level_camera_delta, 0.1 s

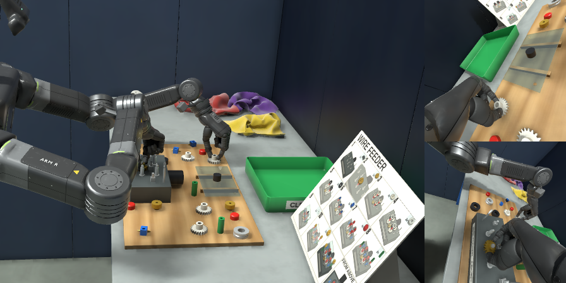R -144 677 1477, 0 100 0, 34 0 94, 16, tips 16 26 124, 16 69 126, 6 44 72, -10 41 65, -22 40 58. L 66 727 1680, 0 100 0, -92 0 39, 4, tips 15 -32 124, 16 -59 125, 6 -44 69, -10 -40 61, -21 -40 55. Base. Camera 762, 3 38 93, 100 -8 0

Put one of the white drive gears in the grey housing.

R500489499500501500499t500499500i500500500m500500501r500500500l500500500 L500491499500500500496t502487496i502513496m500500498r500500497l500500498 B500500500
